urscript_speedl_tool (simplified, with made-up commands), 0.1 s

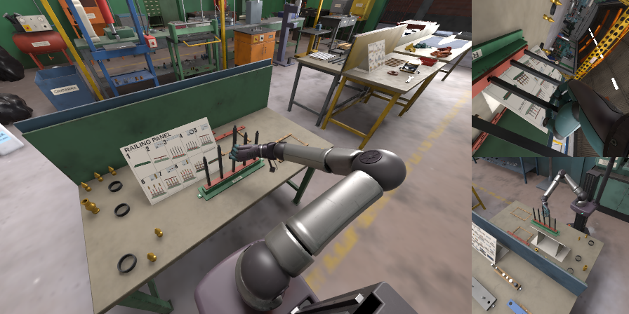R -15 560 606, -61 27 74, -77 -2 -63, 0, tips 18 35 107, 19 57 109, 6 40 64, -10 43 55, -22 42 50. Base. Head -31 45. Camera 754, 0 71 71, 100 0 0

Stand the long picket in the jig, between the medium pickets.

speedl(in_tool([0.023, -0.003, 0.006, 0.00, 0.00, 0.00]), a=5)
rq_move(255)
set_thumb([0.000, 0.000, 0.000])
set_index([0.000, 0.000, 0.000])
set_middle([0.000, 0.000, 0.000])
set_ring([0.000, 0.000, 0.000])
set_little([0.000, 0.000, 0.000])
set_base([0.000, 0.000, 0.00])
set_head([0.00, 0.00])
